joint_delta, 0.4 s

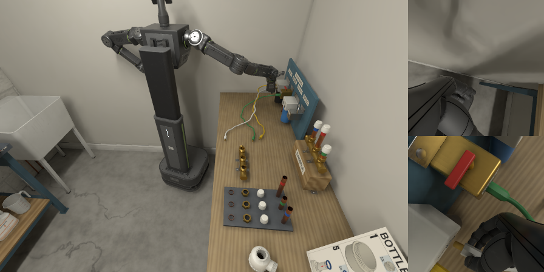R joints -37 65 27 64 88 -48 129, 322 -709 1000, 86 2 -52, -50 -20 -84, 11, tips 11 26 104, 20 50 104, 5 50 106, -9 36 47, -18 35 43. L joints -51 89 -27 139 162 10 -1, 163 166 1020, -7 -96 -28, -46 -22 86, 81, tips 13 10 103, 18 -89 104, 3 -90 105, -11 -90 102, -24 -88 86. Torso joints 928. Base. Camera -1110 -741 1723, 68 31 -66, 37 -93 -5

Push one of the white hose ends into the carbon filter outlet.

R529506481470510494480489t504529487i498490496m498478487r500499500l500500500 L501500500500502500498500
